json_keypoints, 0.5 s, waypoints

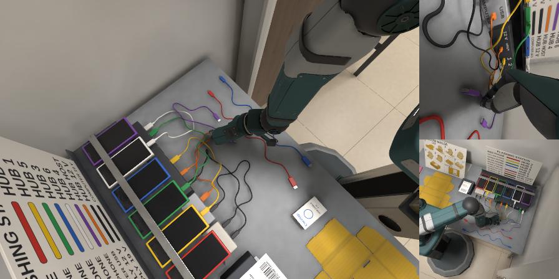R 460 342 18, 55 -11 -83, 19 98 0, 0, tips 16 40 124, 18 50 125, 6 45 62. Base. Camera 255 501 719, 27 -16 -95, -64 -77 -5
{"arm": {"points": [393.1, 354.5, 116.7, 457.6, 331.8, 17.6, 461.4, 351.4, 17.6], "thumb": [16.1, 40.2, 124.4], "index": [18.0, 49.6, 125.2], "middle": [6.4, 45.2, 62.3]}, "base": [0.0, 0.0, 0.000]}

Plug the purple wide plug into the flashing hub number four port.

{"arm": {"points": [393.7, 351.1, 114.5, 457.9, 327.9, 15.3, 462.0, 347.5, 15.4], "thumb": [15.9, 45.7, 121.9], "index": [17.8, 45.7, 122.7], "middle": [6.4, 43.7, 67.3]}}
